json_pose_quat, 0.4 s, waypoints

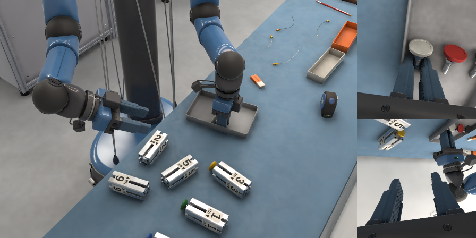R 609 -28 196, -1 87 -50, -100 0 0, 44. L 492 215 18, 0 0 -100, -83 56 0, 14. Camera 1245 -43 870, -68 11 -73, 16 99 0
{"right": {"position": [0.609, -0.028, 0.196], "rotation": [0.353, -0.612, 0.611, 0.357], "gripper": 0.044}, "left": {"position": [0.492, 0.215, 0.018], "rotation": [0.002, -0.468, 0.884, 0.000], "gripper": 0.014}}

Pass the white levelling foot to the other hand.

{"left": {"gripper": 0.000}}
